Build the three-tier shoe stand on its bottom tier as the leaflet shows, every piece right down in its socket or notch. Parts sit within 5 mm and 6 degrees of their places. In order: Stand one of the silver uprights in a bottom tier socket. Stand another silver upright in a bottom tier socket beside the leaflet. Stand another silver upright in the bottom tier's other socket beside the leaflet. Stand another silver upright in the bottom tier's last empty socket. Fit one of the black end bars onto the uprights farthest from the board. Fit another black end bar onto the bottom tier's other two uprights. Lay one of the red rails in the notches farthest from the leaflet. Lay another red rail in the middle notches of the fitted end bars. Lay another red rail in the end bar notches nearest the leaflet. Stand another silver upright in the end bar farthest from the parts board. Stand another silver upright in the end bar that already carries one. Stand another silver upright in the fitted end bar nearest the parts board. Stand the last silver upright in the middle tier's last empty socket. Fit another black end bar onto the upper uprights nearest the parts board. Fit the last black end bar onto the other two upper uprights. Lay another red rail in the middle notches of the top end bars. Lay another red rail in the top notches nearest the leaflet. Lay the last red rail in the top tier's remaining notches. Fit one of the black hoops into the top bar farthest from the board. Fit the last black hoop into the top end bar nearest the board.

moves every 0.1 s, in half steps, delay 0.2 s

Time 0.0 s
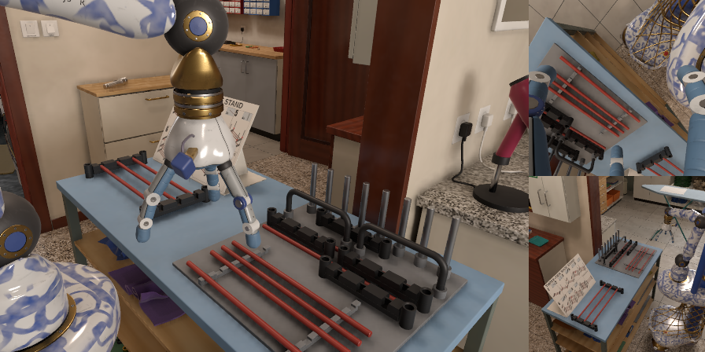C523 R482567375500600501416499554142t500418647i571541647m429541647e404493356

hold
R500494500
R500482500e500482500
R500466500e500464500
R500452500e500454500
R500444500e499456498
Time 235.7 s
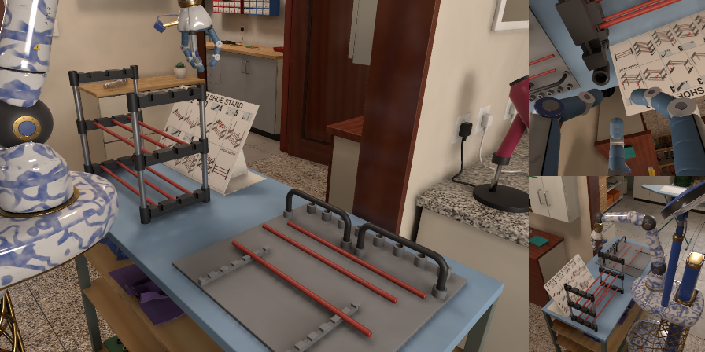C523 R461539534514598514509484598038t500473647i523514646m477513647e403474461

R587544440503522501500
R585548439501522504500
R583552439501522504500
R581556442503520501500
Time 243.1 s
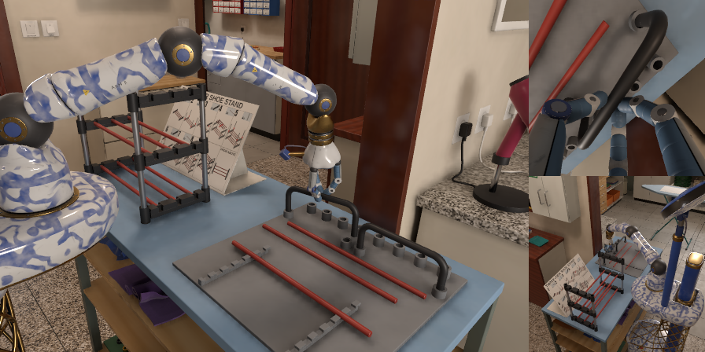C523 R541612492510599514558483579009t500479647i507506645m495506646e460523462

hold
hold
Rt500514493i489492492m511491491
Rt500507496i499497497m500497496
Rt500499499i511504501m488504500
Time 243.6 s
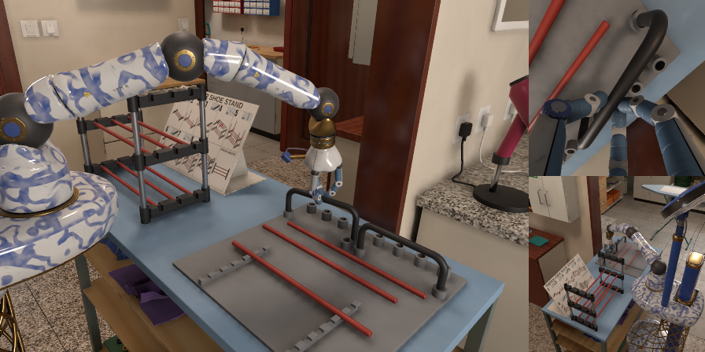C523 R541613491509598515559483579009t500479647i507506645m495506646e461525461

Rt500496499i515506501m484506501
Rt500496500i516507502m483507502
Ri510505501m490505501
Ri503502501m496502501
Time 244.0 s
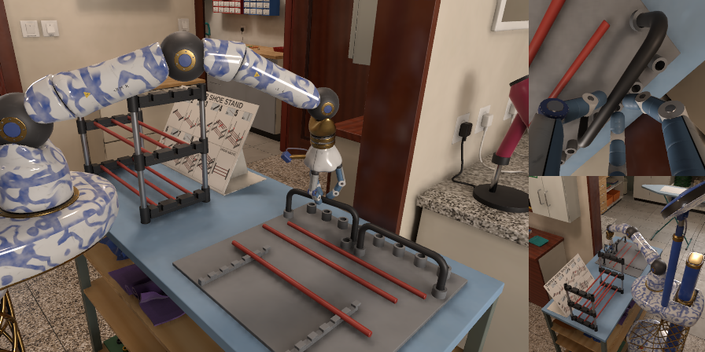C523 R541613491509598515559483579025t500477646i516510646m484510646e461525461

hold
R498490501m501499500
R497470499
R492458484t500502499i497498499m503498499
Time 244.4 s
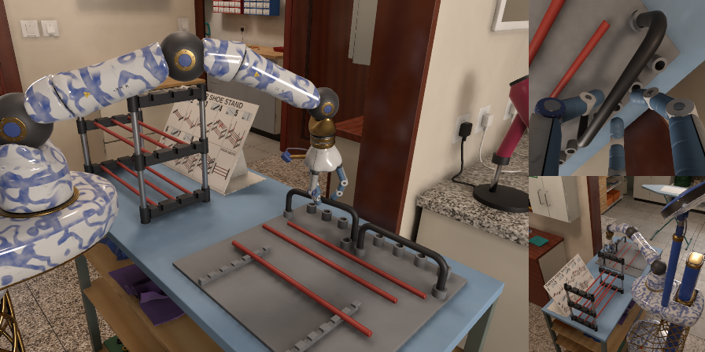C523 R541613491509598515559483579036t500475647i522513647m477513647e461525461

R487458462501502502500t500506498i492495497m507496497
R478470438498506505500t500502500i497498499m502499500
R470488415494510506500t500505498i493496497m507496497
R466510402492512507500t500498501i503502501m497502501
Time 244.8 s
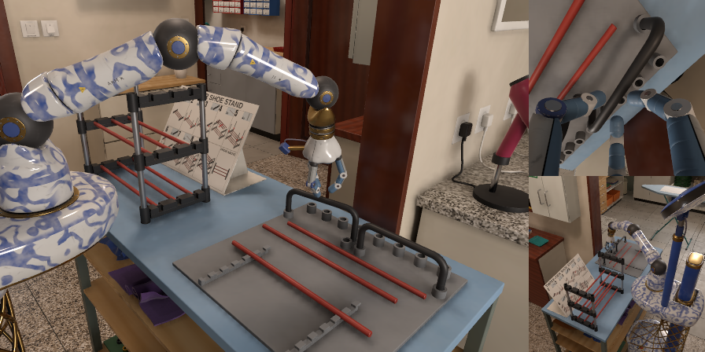C523 R539605486509598515559483579026t500478645i518510645m482510645e459519459

R463528401492512507500m497502501
R463538401493512509500
R464540402494510506500
R465540400494510506500
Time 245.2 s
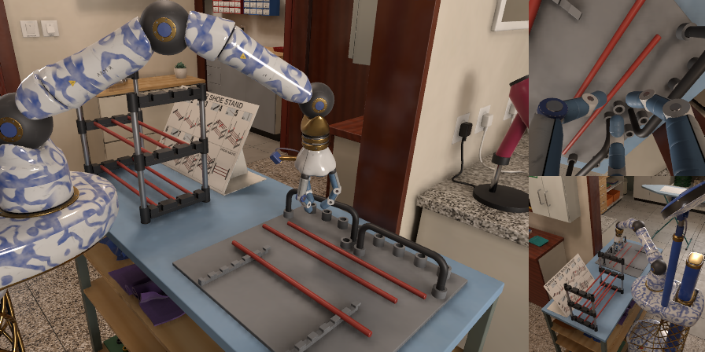C523 R532608467505599509566490574028t500477646i519511646m481511646e456511452

R463538401495508504500
R464536402495506504500
R466532402495506504500
R470528415495506504500
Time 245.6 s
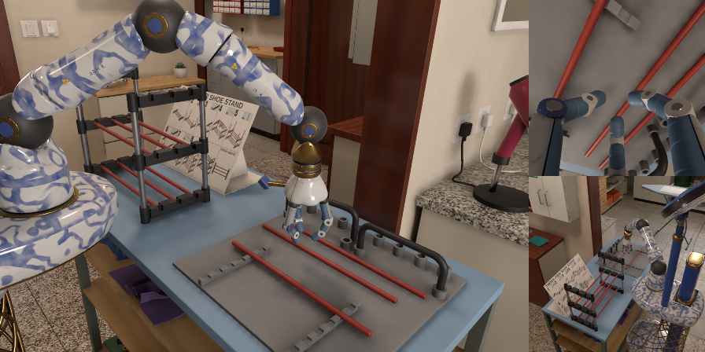C523 R525617446503600505571494570031t500477646i520512646m480512646e456509444

R475524435495506504500
R486514460
R494506483
hold
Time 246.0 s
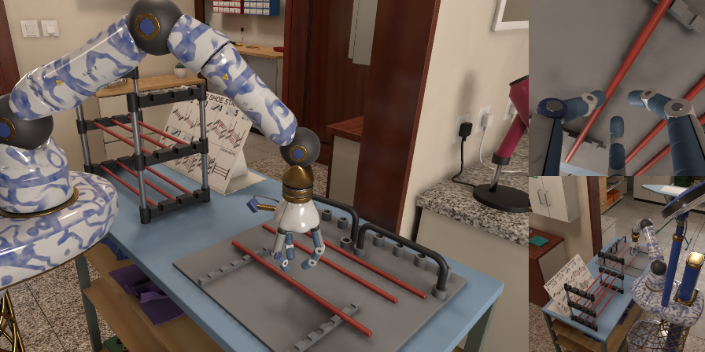C523 R519622430500600502574498567031t500477646i520512646m480512646e456509437

hold
hold
R505522502
R508542506498500501500
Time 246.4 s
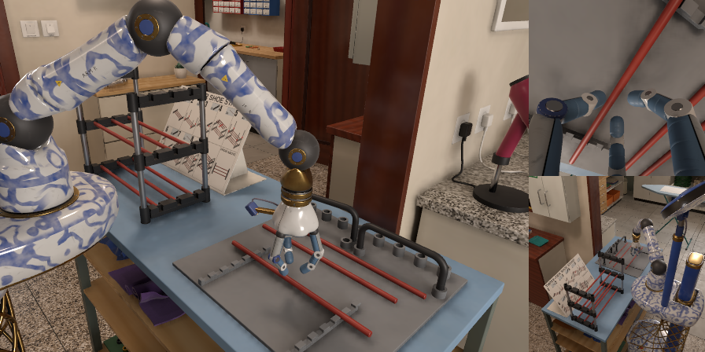C523 R519623429500600502574499567031t500477646i520512646m480512646e456510436

R508548504
R503536501
R500520500
hold
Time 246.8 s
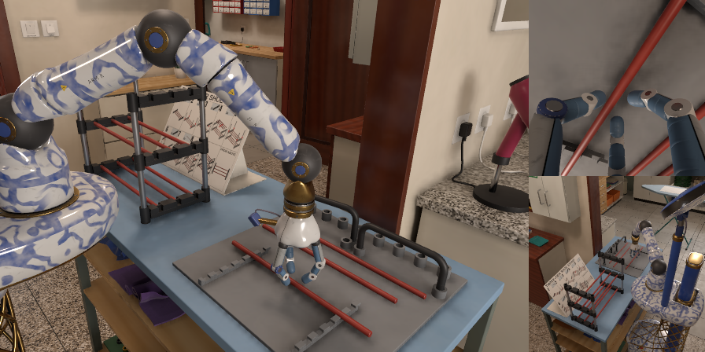C523 R520630429499600501574500567031t500477646i520512646m480512646e459515437

hold
Rt500502500i499499500m501499500
Rt500504500i497498500m503498500
Rt500504500
Rt500504500i497498500m503498500
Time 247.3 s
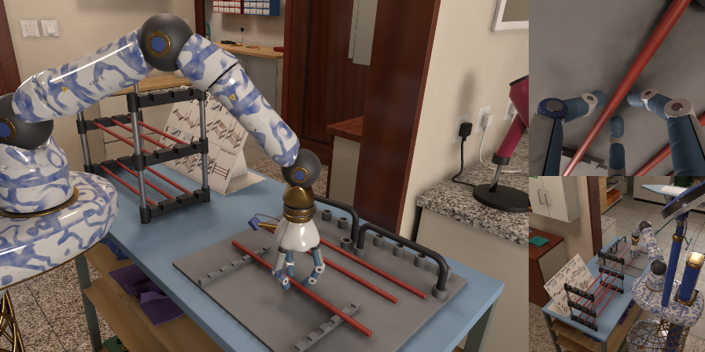C523 R520632429500600501574499567029t500478646i519511646m480512646e460516437

Rt500504500i497498500m503498500
Rt500505500i497498500m503498500
Rt500505500i497498500m504498500
Rt500499500i501500500
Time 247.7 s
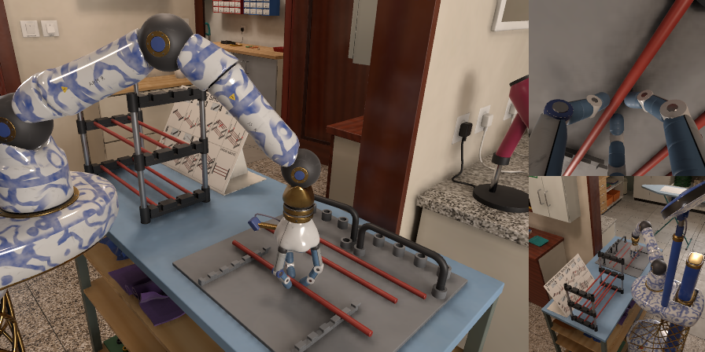C523 R520632429500600501574499567021t500483647i516509646m484509646e459516437

Rm504497500
Rm504497500
Rm504497500
Rm505497500
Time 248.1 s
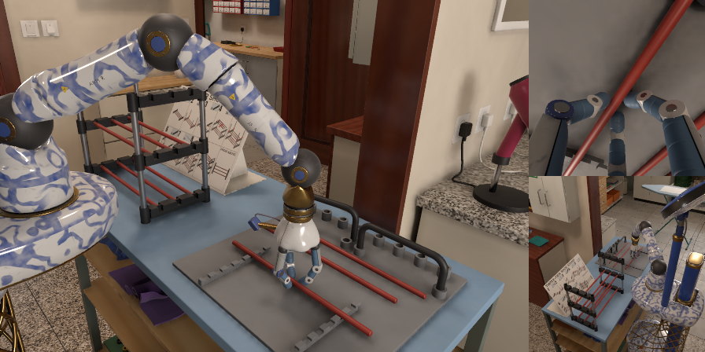C523 R520632429500600501574499567019t500482647i516509646m487508647e459516437

Rm505496499
Rm506496499
Rt500502499m502498499
Rt500508497i492496497m508494495
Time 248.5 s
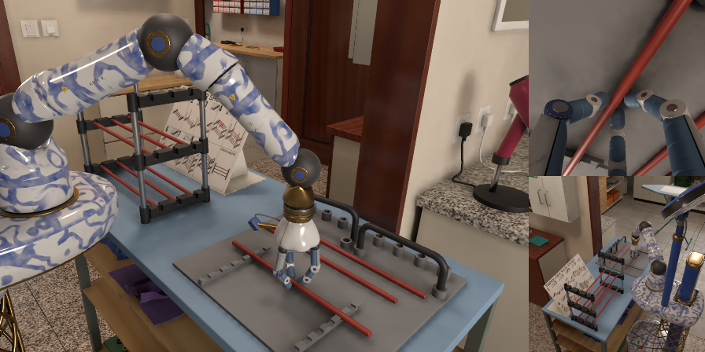C523 R520632429500600501574499567017t500481647i516509646m490506647e460516437

Rt500513494i486492493m515490490
Rt500516492i482490489m519488486
R500498500i487492492m516488488
R500488500t500516492m514488489
R500478500i490493494
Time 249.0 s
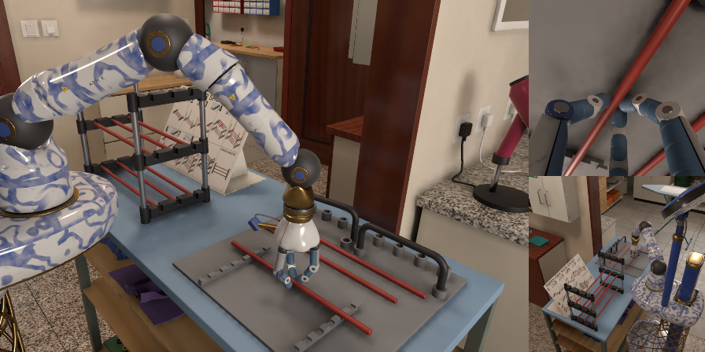C523 R520632429500600501574499567007t500483646i509506643m496506645e460516437

R498472501
R500472500
R500472500
R500474500i489493493m512487490
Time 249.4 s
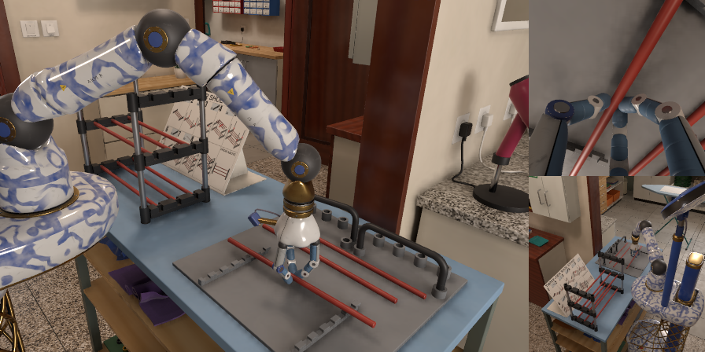C523 R520629429500600501574499567007t500484646i509506643m497506645e458514437

R500482500
hold
hold
hold
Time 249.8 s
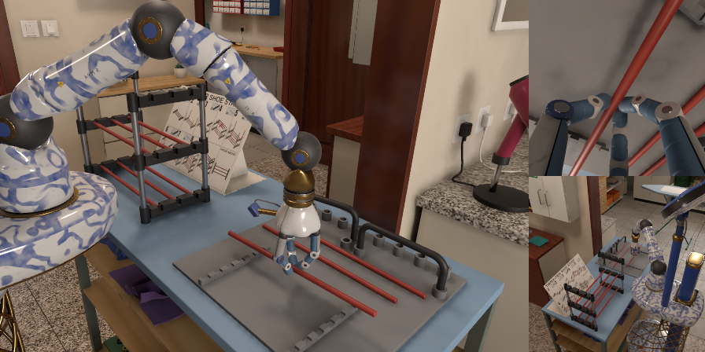C523 R520624429500600501574499567007t500484646i509506643m497506645e457511437

R499472503
R498444505
R492416513
R488400521m512486489
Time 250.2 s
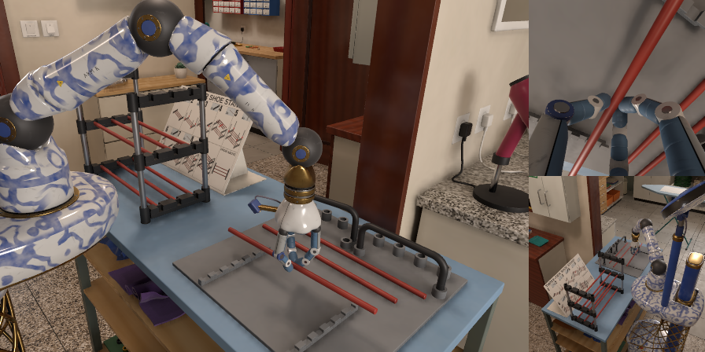C523 R520620430500600501574499567007t500484646i509506643m497506645e456510437

R483392531
R478394540
R472396546
R469400551
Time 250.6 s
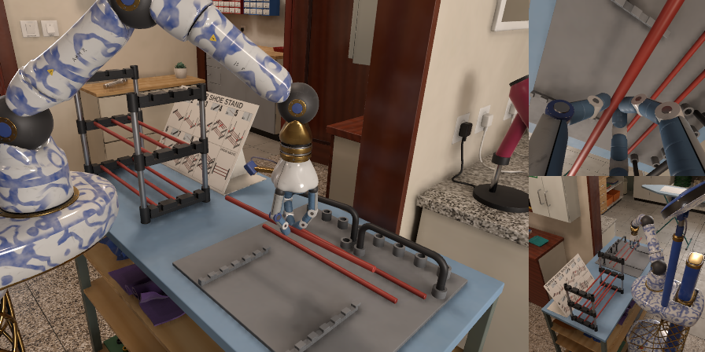C523 R517600435501600501574499567006t500484646i508506643m497506645e448499440

R467402556499502503500
R463406559499502504500m511486490
R459410565
R455416566
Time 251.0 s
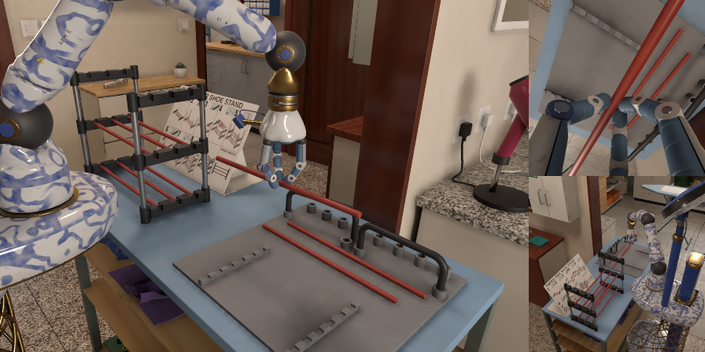C523 R510579445500600500575500567006t500484646i508506643m497506645e436488444

R453420571499502504500
R451424572
R448430575499500504500
R442434577499500504500
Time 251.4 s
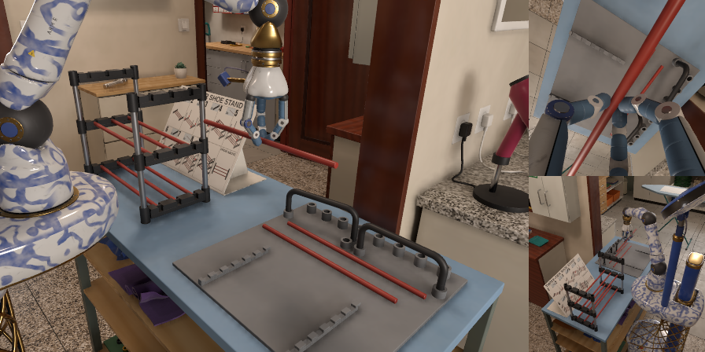C523 R501562459498600500575501566006t500484646i508506643m497506645e425481448

R439438581
R439444581498502505500
R436450584
R434454584
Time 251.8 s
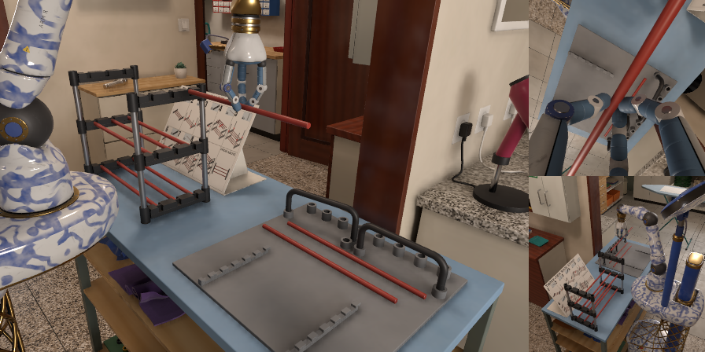C523 R488549475497600499575503566006t500484646i508506643m497506645e415476451

R430460584499500504500m511485490
R428464584
R428472584499502504500
R424476586499502504500
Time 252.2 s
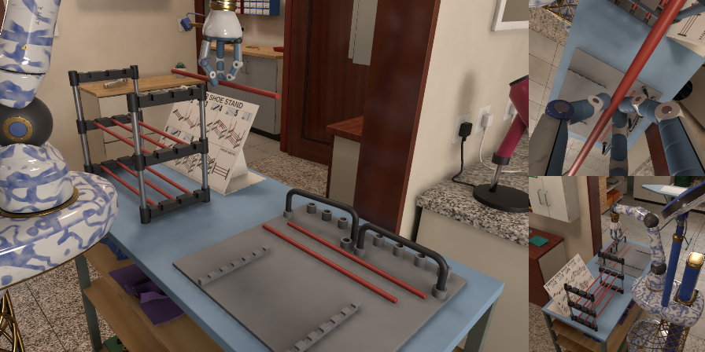C523 R474540492495600497576506565006t500484646i508506643m497506645e408474454

R423482584498500505500
R421486585
R419492583499502503500
R416496582499502504500
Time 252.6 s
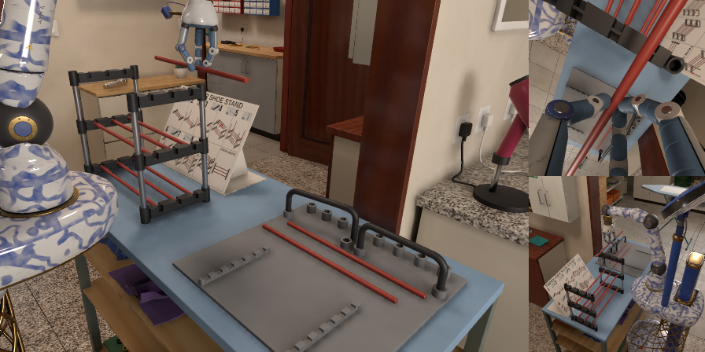C523 R458535509492600495576509565006t500484646i508506643m496506645e404474457

R418504580
R418508580499500504500
R415512578m510485490
R414516576499502504500
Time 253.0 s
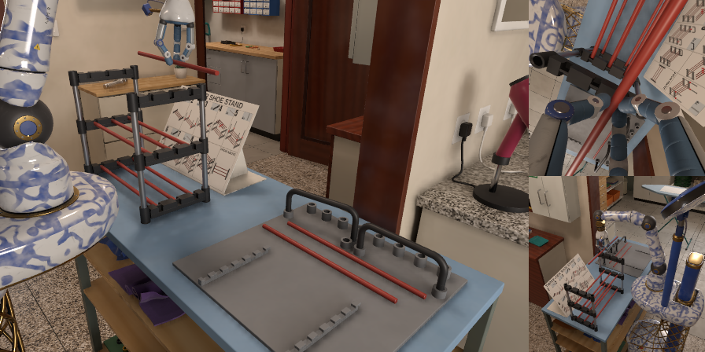C523 R441535526490599494576511564006t500484646i508506643m496506645e402474461

R415522572
R416528569499502504500
R421532564
R429534557499500504500
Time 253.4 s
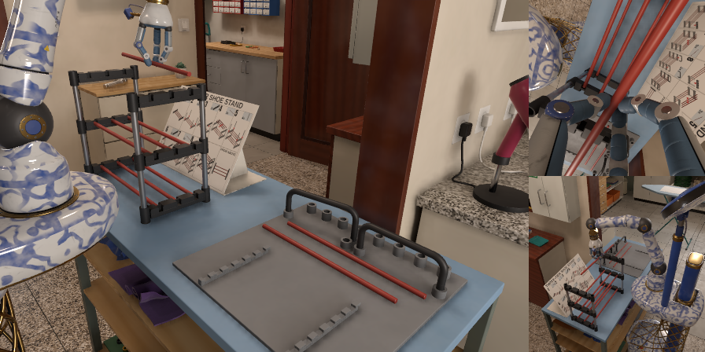C523 R422539541488599493576514563006t500483646i508506643m496505645e402476469

R447532542
R468526524
R486514509501500502500
hold
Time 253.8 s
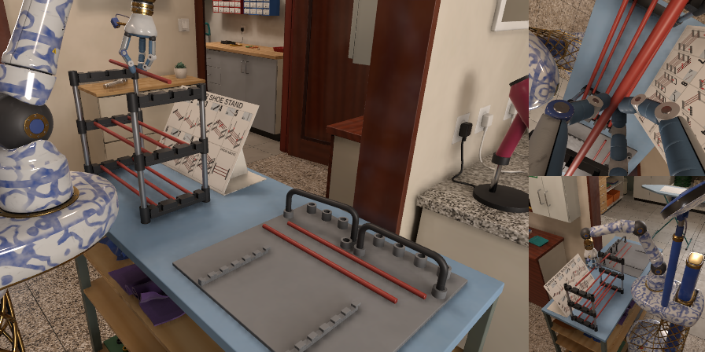C523 R409545552486599491576516563006t500483646i508506643m496505645e402480477

hold
hold
hold
Rt501516492i490492493m509485491
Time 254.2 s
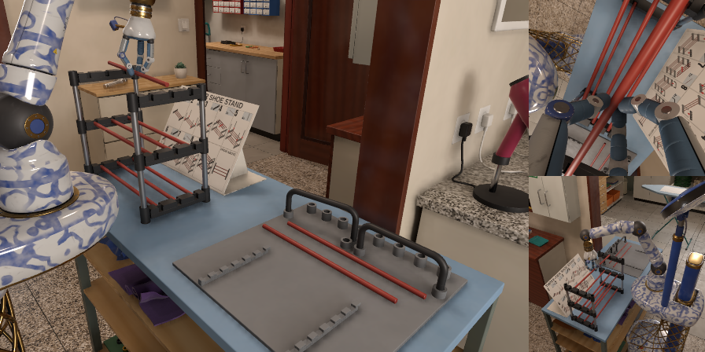C523 R408547552485599492576517563006t500483646i508506643m496505645e402480478

R499500496500498500500
R495500493500496500500
R492500490500496500500
R492498490500496500500
R495500491500496500500
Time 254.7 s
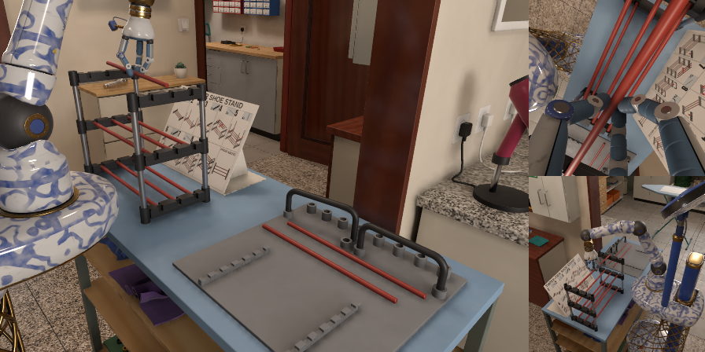C523 R407547551486599491575517564006t500483646i508505643m496505645e401480478

R496506495
R499510498
R500510500503500501500
R502510499
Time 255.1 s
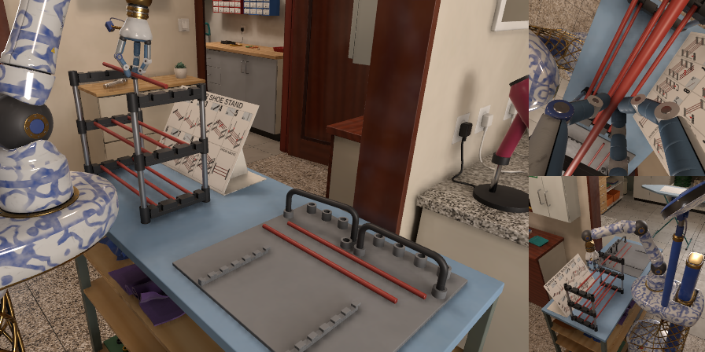C523 R406548550486599491574516565006t500483646i508505643m496505645e401479476

R500510500
R500510500
R503508497501500502500
R506506492
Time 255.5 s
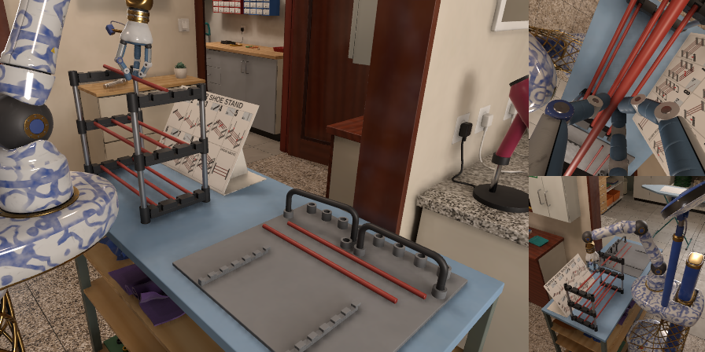C523 R406550550485599492574516566006t500483646i508505643m496505645e401479476

R506506494500500500500
R503508497499500496500
R500510500497500497500
R498510501497500497500i490492493m508485492
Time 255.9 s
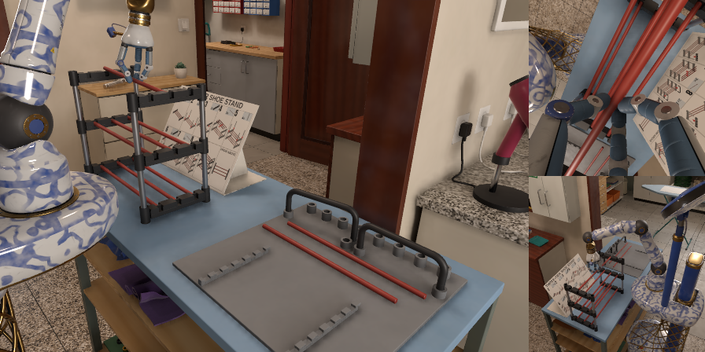C523 R407552549485599492574516566006t500483646i508505643m496505645e401479475

R499510503497500497500
hold
hold
hold
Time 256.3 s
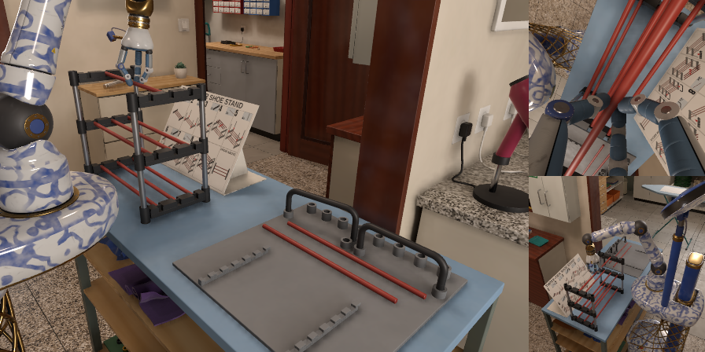C523 R407554549487599490574516565006t500483646i508505643m496505645e401479477

R500500500t500513494i493494495m508491494
Rt500504498i497498498m502496498
Rt500499500i501500500m499500500
Rt500499500i501501500m499500500
Rt500499500i502501500m498501500
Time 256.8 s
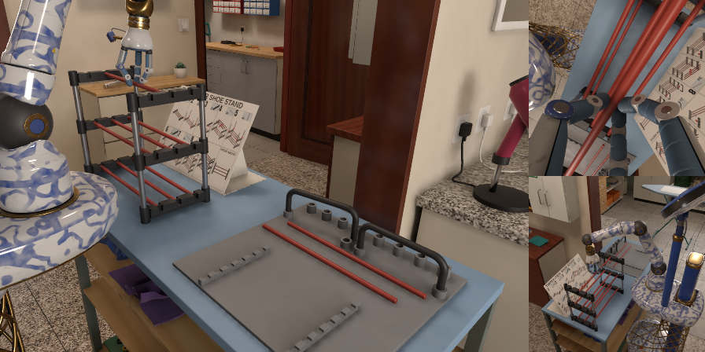C523 R407554550487599490574516565007t500482647i508506643m496506645e401479477

Rt500498500i502501500m497501500
Rt500495499i505503500m493503500
Ri506503502m486505500
Rt500498500i506503503m488504501
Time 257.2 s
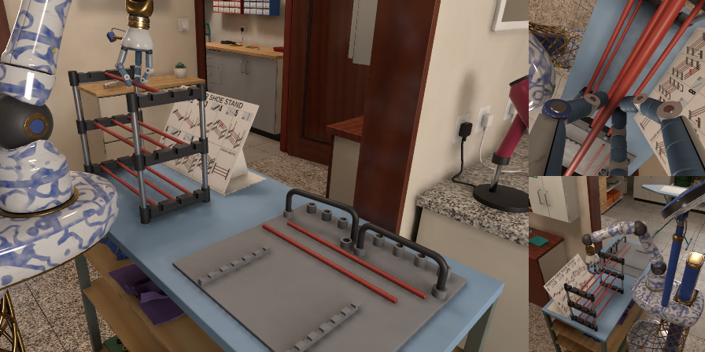C523 R407554550487599490574516565012t500479647i510507643m493507645e401479477

Rt500501500i505502503m492503501
R500498500m497501501
R500482500i502501501
R500466500
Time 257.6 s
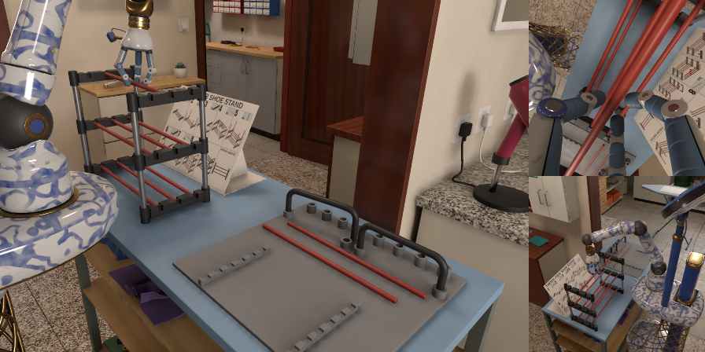C523 R407554550487599490574516565027t500477646i517510646m482511646e401479477

R493458492i501501500
R484458484
R475464477i501500500
R475474477
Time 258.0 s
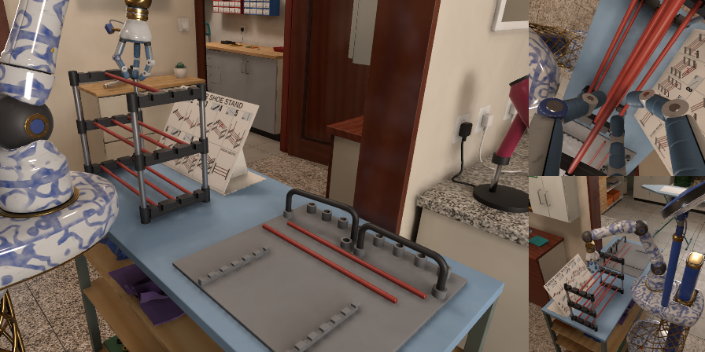C523 R406547549487599490574516565028t500478646i518511646m481511646e400479476

R484486484
hold
hold
hold
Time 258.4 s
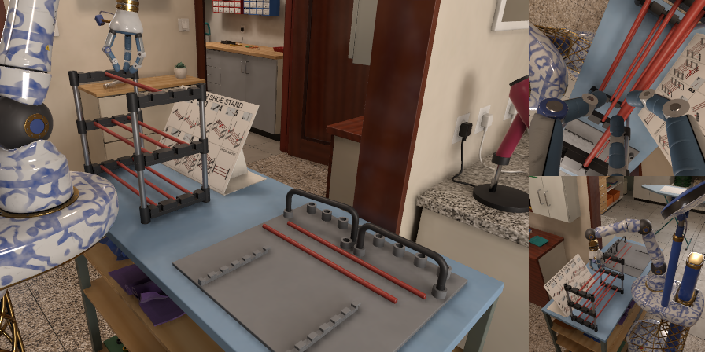C523 R402543545488599490574516565028t500478646i519511646m481511646e397476471

Rt500498501i503502501m497501501
Rt500483505i515509505m485508505
Rt500466505i534520505m467519505
Rt500449500i544526500m456526500
Rt500457496i538522496m462522496
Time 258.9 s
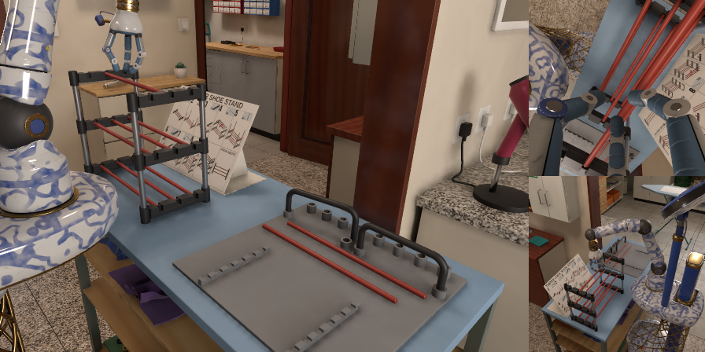C523 R402543545487599490574516565037t500473648i523513648m477513648e397476471

Ri523513494m476514494
Rt500489497
hold
hold
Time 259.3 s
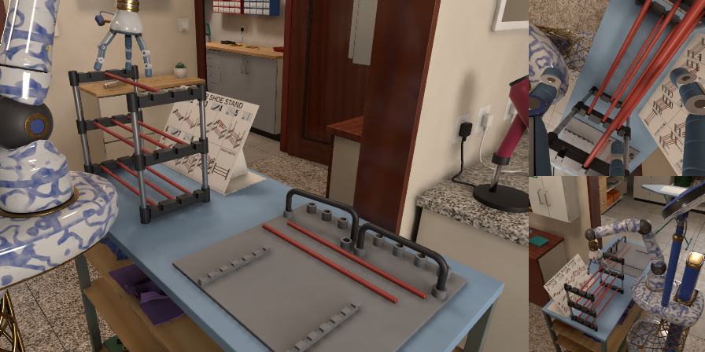C523 R402543545487599490574516565140t500421648i567539648m433539648e397476471

R521492486t500505500i498499500m502499500
R545486472t500513500i493496500m507496500
R572482452i489494500m511494500
R590484441t500510499i490494500m510494500
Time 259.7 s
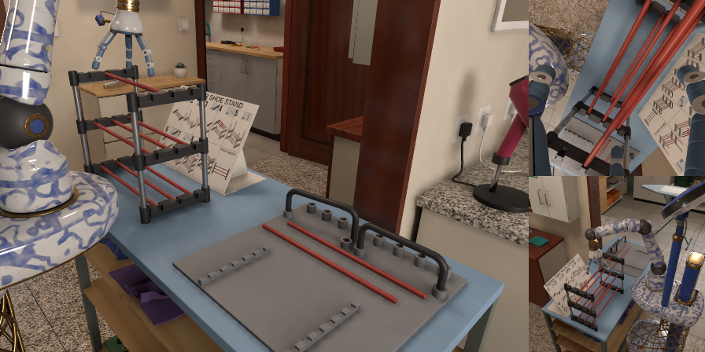C523 R403542544487599490574516565142t500419647i570540646m429541646e397476470

R598488434t500506500i490494500m510494500
R598492436t500505500i490494500m510494500
R600498434t500505500i490494500m510494500
R600502434499500498500t500505500i490494500m510494500
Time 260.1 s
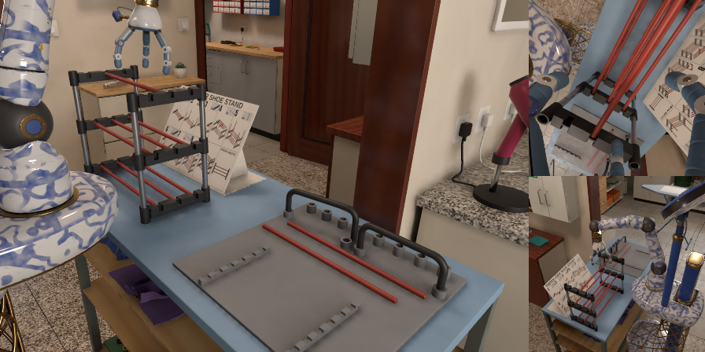C523 R421539533487599491574516565118t500433647i558533647m442534647e398474464

R598508434t500507500i490494500m510494500
R598516434501498496500t500508500i490494500m510494500
R596524435t500509500i490494496m510494497
R594528436t500509500i490494492m510494493
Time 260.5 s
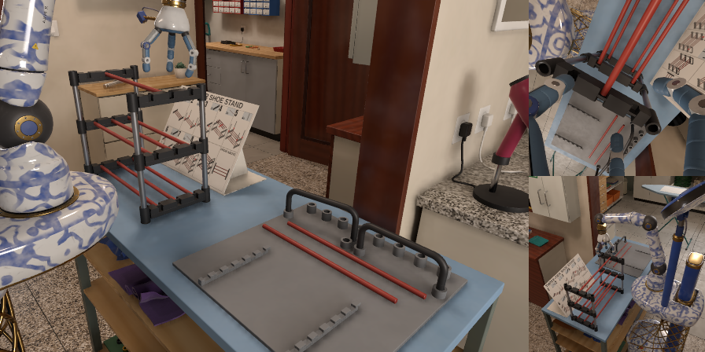C523 R441540520487599491574515565095t500439647i546526647m454527647e401474460

R594536436501500497500t500508500i489494488m510494489
R590542437501500496500t500508500i489494490m511494489
R586550438t500511493i490495493m510495492
R583556441501498496500t500512489i492495497m509495496
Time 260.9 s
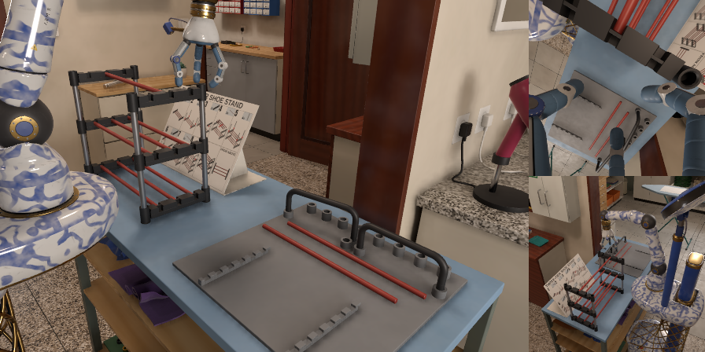C523 R461546506489599492574514566067t500450647i532518639m467519640e407475459

R582562444t500512487i498499499m502499499
R578566443502500495500t500512492i497498500m503498500
R574572445502500495500t500509496
R571578448t500507499e556526491
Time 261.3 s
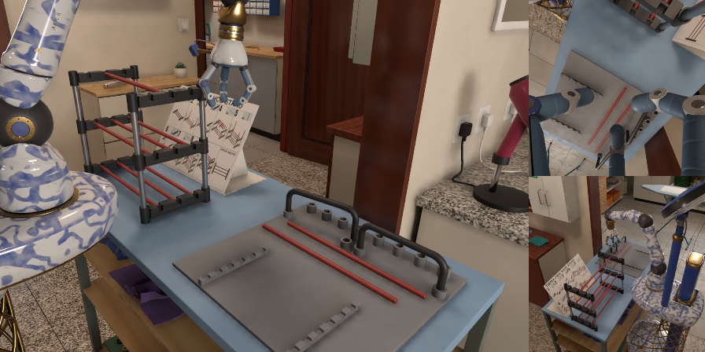C523 R479557494490599493573512567042t500465637i522513633m477513633e417479460

R570580450501498496500t500495503i498499499m502499499e558532490
R568584451502498495500t500497501i494496497m507496497
R564586452t500498499i500500499m501500500
R562586453502500495500t500505497
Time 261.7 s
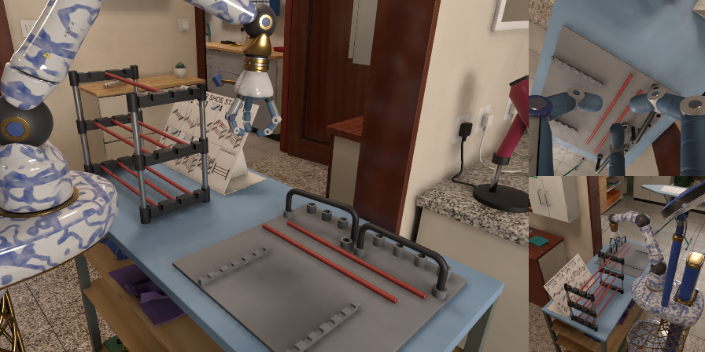C523 R495573483492600494573510567034t500473634i521512633m479512633e429484458

R562588453t500506498i503502501
R562588453502500495500
R560588454502498495500t500502500m499500500
R560588454502498495500
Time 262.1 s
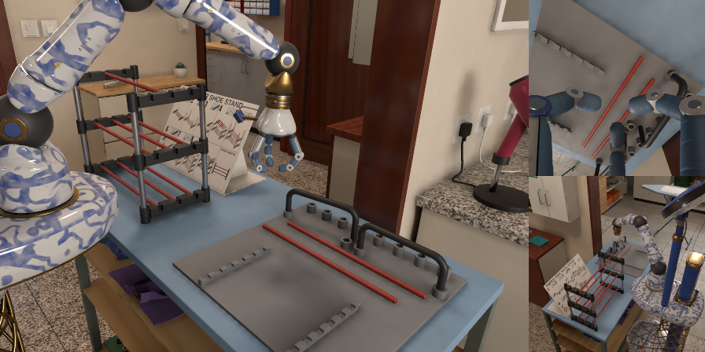C523 R509591473494600496573507568032t500474632i520511632m480512633e442494457

R562590453
R562588453502500495500
R562586453
R561580456502498495500
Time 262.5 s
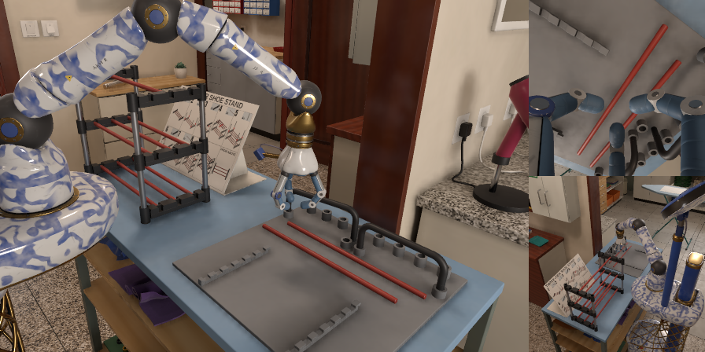C523 R522610463496600497573505568032t500476632i521512632m480512633e454508453

R551566465502498495500
R536546475
R519526489501500496500
hold
